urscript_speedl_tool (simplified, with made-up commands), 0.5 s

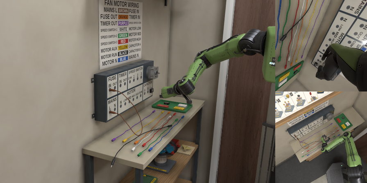R 197 440 1624, 17 26 95, -96 26 10, 12, tips 18 28 106, 18 66 107, 6 44 74, -10 40 66. Base. Camera 647, 1 25 97, 100 -2 0

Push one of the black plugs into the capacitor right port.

speedl(in_tool([0.000, 0.000, 0.002, 0.00, 0.00, 0.00]), a=5)
rq_move(223)
set_thumb([0.000, 0.000, 0.000])
set_index([0.000, 0.000, 0.000])
set_middle([0.000, 0.000, 0.000])
set_ring([0.000, 0.000, 0.000])
set_base([0.000, 0.000, 0.261])
